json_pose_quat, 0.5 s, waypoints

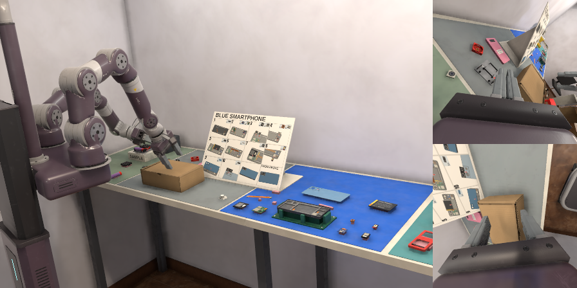R 455 -63 145, 46 10 -88, -86 -20 -47, 66. L 598 295 121, 52 -78 -35, -60 -62 51, 5. Base. Camera -496 -1605 716, 58 76 -28, 77 -63 -10
{"right": {"position": [0.455, -0.063, 0.145], "rotation": [0.190, -0.759, 0.604, -0.154], "gripper": 0.066}, "left": {"position": [0.598, 0.295, 0.121], "rotation": [0.404, 0.803, -0.167, 0.405], "gripper": 0.005}, "base": [0.000, 0.000, 0.000]}

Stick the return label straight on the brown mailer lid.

{"right": {"position": [0.482, -0.158, 0.166], "rotation": [0.191, -0.758, 0.603, -0.159]}, "left": {"position": [0.616, 0.364, 0.130], "rotation": [0.400, 0.794, 0.164, 0.428], "gripper": 0.013}, "base": [0.000, 0.001, 0.000]}
